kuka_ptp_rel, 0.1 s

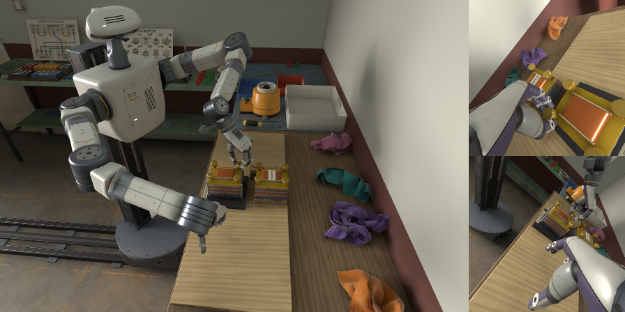R joints 92 34 -95 39 130 -100 -106, 627 -298 143, 0 1 -100, -41 91 1, 96, tips 15 -10 123, 24 103 125, 6 105 125, -10 40 66, -21 39 60. L joints 112 21 -116 108 65 -65 94, 549 26 132, -1 1 -100, -100 3 1, 17, tips 15 -31 124, 25 -62 125, 5 -63 124, -10 -40 59, -21 -40 54. Torso joints 614. Base. Camera 963 -698 807, -41 68 -61, 86 50 -2

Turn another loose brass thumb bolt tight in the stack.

R: PTP_REL {A1 -0.02, A2 0.10, A3 0.01, A4 0.11, A5 0.01, A6 0.04, A7 -0.01}
L: PTP_REL {A1 0.66, A2 1.77, A3 -1.42, A4 -0.30, A5 2.64, A6 6.90, A7 -10.18}
L: GRIP(1.9)
L: SET_thumb({thumb_x -1.1, thumb_y 2.2, thumb_z 2.0})
L: SET_index({index_x -0.2, index_y -1.0, index_z 1.0})
L: SET_middle({middle_x 1.0, middle_y -1.0, middle_z 1.0})
L: SET_ring({ring_x 0.0, ring_y 0.0, ring_z -1.0})
